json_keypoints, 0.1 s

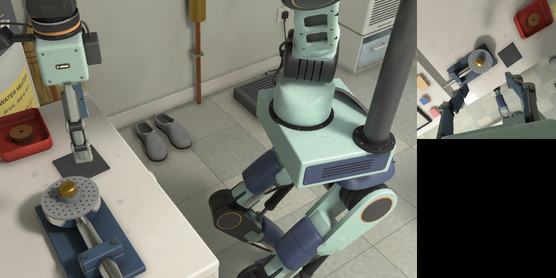R 509 167 193, 0 -1 -100, -1 -100 1, 100. Base. Camera 456 776 678, -19 -73 -66, -97 25 0
{"arm": {"points": [508.5, 168.0, 313.4, 509.4, 226.9, 192.9, 508.3, 106.8, 194.0]}, "base": [0.0, 0.0, 0.000]}

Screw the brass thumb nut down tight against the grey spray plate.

{"done": true}
